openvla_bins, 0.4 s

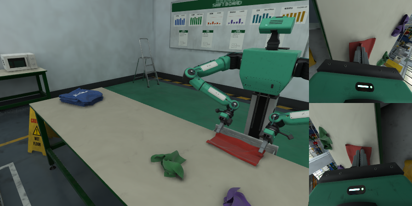R 433 192 1201, -54 83 -15, 54 47 69, 2. L 606 273 1005, -54 83 -15, -54 -47 -70, 2. Base. Camera 1459, 0 -93 -37

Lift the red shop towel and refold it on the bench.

134 136 136 121 125 136 12 134 135 136 121 125 136 1 128 128 128
